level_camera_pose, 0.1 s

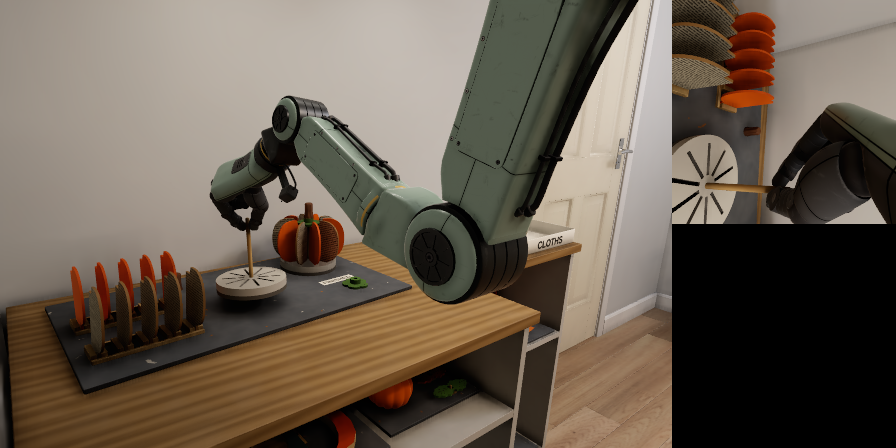R -166 213 858, 5 79 61, -100 0 8, 0, tips 21 45 148, 23 66 151, 8 55 75, -14 51 67. Base. Camera 386, 1 24 97, 100 -2 0
R459553465505579561400500508000t500500500i500500500m500500500r500500500 B500500500

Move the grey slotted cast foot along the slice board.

R460556462504579561400500507001t500515495i502485494
